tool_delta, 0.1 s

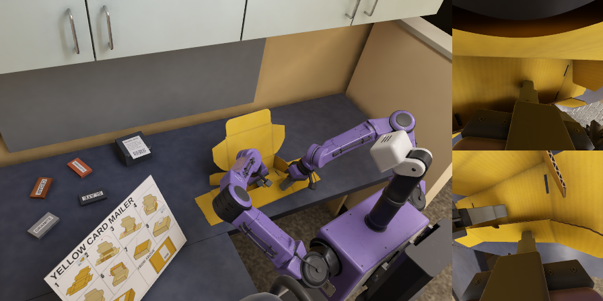R 358 1150 964, -43 90 -2, 81 39 44, 0. L 266 1172 986, 37 91 21, 81 -42 40, 0. Base. Camera 1188, 7 71 70, 99 -11 0

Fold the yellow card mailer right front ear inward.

R500508519498498501500 L498497507501498500501 B500500500
